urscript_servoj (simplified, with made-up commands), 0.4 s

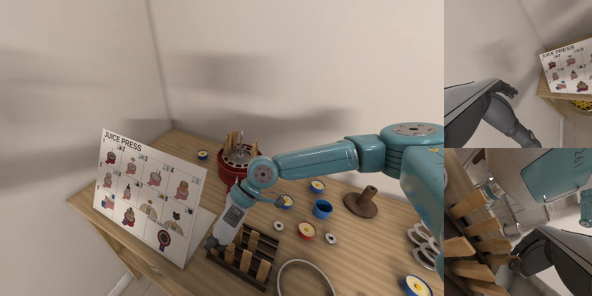R joints 87 51 -104 119 109 -42 -89, 356 -94 957, 31 27 -91, -67 74 0, 7, tips 15 36 124, 21 58 126, 4 59 125. L joints 82 69 -30 111 79 -107 31, 430 387 1268, 0 0 -100, -100 0 0, 96, tips 15 12 123, 21 -106 124, 4 -106 125. Torso joints 359. Base. Head -20 37. Camera 133 -30 1429, 75 -27 -60, -34 -94 0
right: servoj([1.5126, 0.8895, -1.8126, 2.0703, 1.9038, -0.7328, -1.5473])
right: rq_move(235)
right: set_thumb([0.015, 0.036, 0.124])
right: set_index([0.021, 0.058, 0.126])
right: set_middle([0.004, 0.059, 0.125])
left: servoj([1.4344, 1.2064, -0.5202, 1.9335, 1.3788, -1.8591, 0.5467])
left: rq_move(0)
left: set_thumb([0.015, 0.012, 0.123])
left: set_index([0.021, -0.106, 0.124])
left: set_middle([0.004, -0.106, 0.125])
set_torso([0.359])
set_base([0.000, 0.000, 0.0000])
set_head([-0.3495, 0.6489])

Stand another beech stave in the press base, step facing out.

right: servoj([1.5109, 0.8903, -1.8134, 2.0708, 1.9002, -0.7304, -1.5465])
right: rq_move(255)
right: set_thumb([0.016, 0.041, 0.123])
right: set_index([0.021, 0.052, 0.126])
right: set_middle([0.004, 0.056, 0.125])
set_base([0.000, 0.000, -0.0001])
set_head([-0.3484, 0.6493])
